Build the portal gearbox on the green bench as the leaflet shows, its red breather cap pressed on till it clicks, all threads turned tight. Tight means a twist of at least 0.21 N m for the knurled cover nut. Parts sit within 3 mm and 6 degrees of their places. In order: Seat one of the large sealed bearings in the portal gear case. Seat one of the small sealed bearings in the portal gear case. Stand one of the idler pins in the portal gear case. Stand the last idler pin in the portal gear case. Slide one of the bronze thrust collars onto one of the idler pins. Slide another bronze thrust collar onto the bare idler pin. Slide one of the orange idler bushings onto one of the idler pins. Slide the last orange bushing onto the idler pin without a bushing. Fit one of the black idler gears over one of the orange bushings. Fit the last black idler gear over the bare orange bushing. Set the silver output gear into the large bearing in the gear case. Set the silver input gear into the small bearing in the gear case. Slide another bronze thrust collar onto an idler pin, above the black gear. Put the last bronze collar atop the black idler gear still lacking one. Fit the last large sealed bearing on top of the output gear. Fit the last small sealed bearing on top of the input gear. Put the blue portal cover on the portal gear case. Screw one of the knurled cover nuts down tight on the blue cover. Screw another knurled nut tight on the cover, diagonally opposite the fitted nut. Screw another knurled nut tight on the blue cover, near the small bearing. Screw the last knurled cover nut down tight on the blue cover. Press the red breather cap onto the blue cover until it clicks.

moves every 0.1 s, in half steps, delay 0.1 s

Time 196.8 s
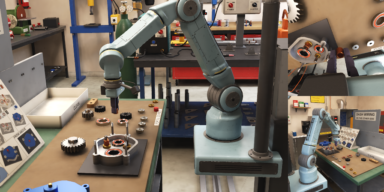C517 R473612550500600501521499598018e539521577

R533490396500490500500
R533492400498490500500
R532496408498490500500
R521518441
R509540476
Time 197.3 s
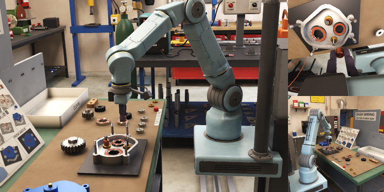C517 R481610524500600501512499599018e539523567

R502538494
R500522498
R500508500
hold
hold
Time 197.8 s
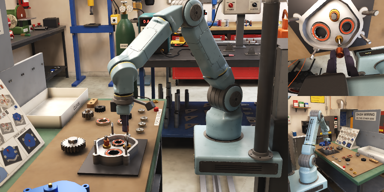C517 R482617522500600500512500599018e537524566

hold
R498504502
R498508504
R500510504
R500510502
R500510500
